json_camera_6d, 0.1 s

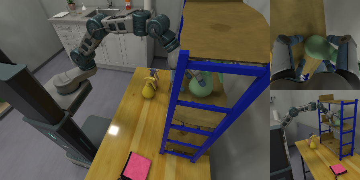R 253 -46 549, 63 74 23, -1 30 -95, 106, tips 0 -63 157, 62 0 158, 0 62 157, -64 0 157. Camera 771, -7 -68 -73
{"arm": {"position": [0.253, -0.046, 0.549], "rotation": [0.777, -0.596, -0.201, -0.015, 0.303, -0.953], "gripper": 0.106, "thumb": [0.000, -0.063, 0.157], "index": [0.062, 0.000, 0.158], "middle": [0.000, 0.062, 0.157], "ring": [-0.064, 0.000, 0.157]}}

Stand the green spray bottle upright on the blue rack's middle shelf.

{"arm": {"position": [0.215, -0.073, 0.557], "rotation": [0.778, -0.595, -0.201, -0.015, 0.303, -0.953], "gripper": 0.105, "thumb": [0.000, -0.062, 0.157], "index": [0.063, 0.000, 0.157], "middle": [0.000, 0.063, 0.157], "ring": [-0.062, 0.000, 0.157]}}
